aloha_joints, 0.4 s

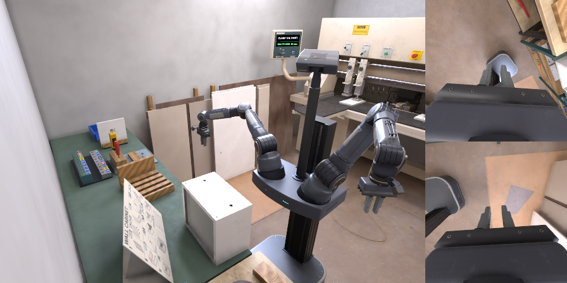R joints 116 53 74 64 -62 77 -52, 114 -751 83, 0 0 -100, -6 -100 0, 24. L joints -8 -14 -34 98 -26 85 19, 261 458 323, 1 0 -100, 70 -71 0, 20. Torso joints 577. Base. Camera 1157 678 946, -56 -71 -43, -78 62 -1
[-0.137, -0.242, -0.588, 1.706, -0.450, 1.478, 0.338, 0.18, 2.025, 0.927, 1.290, 1.111, -1.074, 1.344, -0.912, 0.22, 0.577, 0.000, 0.000, 0.000]

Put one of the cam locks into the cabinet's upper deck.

[-0.136, -0.241, -0.590, 1.706, -0.450, 1.478, 0.336, 0.18, 2.026, 0.926, 1.290, 1.112, -1.074, 1.344, -0.911, 0.22, 0.577, 0.070, -0.085, 0.095]
